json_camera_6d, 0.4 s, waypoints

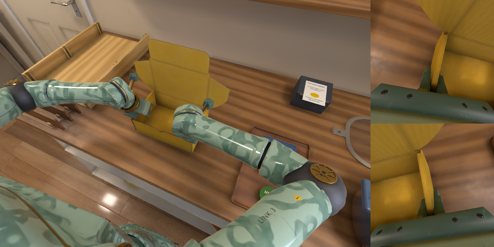R 50 34 686, 21 18 96, 91 32 -25, 9. L -153 -47 738, 20 18 96, 92 30 -25, 10. Base. Camera 605, -3 -58 -81
{"right": {"position": [0.050, 0.034, 0.686], "rotation": [0.354, -0.931, 0.094, 0.912, 0.321, -0.254], "gripper": 0.009}, "left": {"position": [-0.153, -0.047, 0.738], "rotation": [0.338, -0.935, 0.105, 0.919, 0.304, -0.251], "gripper": 0.010}, "base": [0.000, 0.000, 0.000]}

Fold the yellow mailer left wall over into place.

{"right": {"position": [0.050, 0.039, 0.690], "rotation": [0.349, -0.932, 0.100, 0.914, 0.315, -0.255], "gripper": 0.000}, "left": {"position": [-0.154, -0.036, 0.755], "rotation": [0.331, -0.938, 0.101, 0.922, 0.299, -0.247], "gripper": 0.008}, "base": [0.000, 0.000, 0.000]}
